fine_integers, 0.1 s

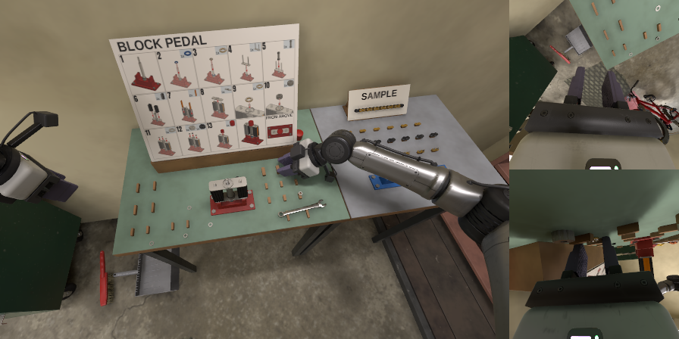R 554 -147 23, 18 69 -70, -97 25 0, 27. L 471 346 202, 13 -11 -99, -65 -76 0, 31. Base. Head -8 60. Camera 226 -10 604, 49 -7 -87, -14 -99 0
55366,-14746,2255,-14945,19363,6224,2726,47079,34561,20211,28848,-10562,2501,3078,0,0,0,-1444,10492

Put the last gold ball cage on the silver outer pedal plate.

55362,-14733,2263,-14953,19365,6219,2418,47077,34565,20210,28848,-10560,2500,3078,1,4,1,-1439,10492
